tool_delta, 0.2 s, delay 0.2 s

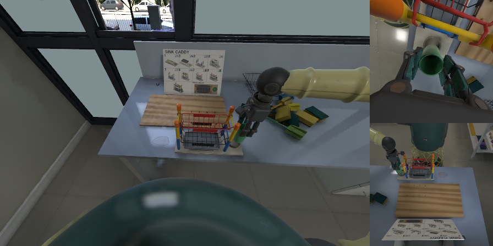R 270 439 343, 0 100 0, 5 0 100, 49. Camera 576, 0 76 65, 100 0 0

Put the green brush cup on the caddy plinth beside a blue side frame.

R515499513500500500490
